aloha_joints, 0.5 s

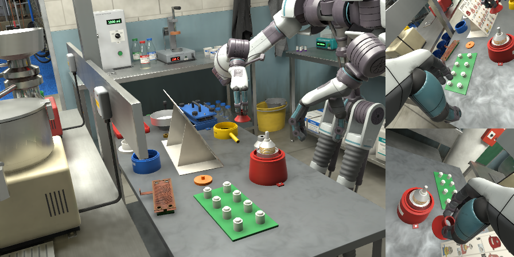R joints 57 33 -54 126 49 -80 18, 524 40 245, 1 0 -100, 59 81 0, 20, tips 21 34 153, 33 74 155, 9 76 154. L joints 93 89 -86 100 116 -57 -49, 569 539 304, 1 0 -100, -65 76 0, 69, tips 21 -13 153, 34 -102 155, 9 -103 155. Torso joints 543. Base. Camera 1265 1349 716, -35 -88 -34, -91 40 -9
[1.626, 1.550, -1.509, 1.738, 2.022, -0.988, -0.847, 0.58, 0.021, -0.013, 0.153, 0.034, -0.102, 0.155, 0.009, -0.103, 0.155, 0.993, 0.577, -0.943, 2.201, 0.852, -1.402, 0.323, 0.17, 0.021, 0.034, 0.153, 0.033, 0.074, 0.155, 0.009, 0.076, 0.154, 0.543, 0.000, 0.000, 0.000]

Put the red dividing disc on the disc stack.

[1.627, 1.552, -1.507, 1.740, 2.023, -0.988, -0.848, 0.59, 0.021, -0.013, 0.153, 0.034, -0.103, 0.155, 0.009, -0.103, 0.155, 1.076, 0.346, -1.056, 2.081, 0.840, -1.423, 0.286, 0.04, 0.022, 0.042, 0.151, 0.033, 0.070, 0.153, 0.009, 0.072, 0.152, 0.543, 0.000, 0.000, 0.000]
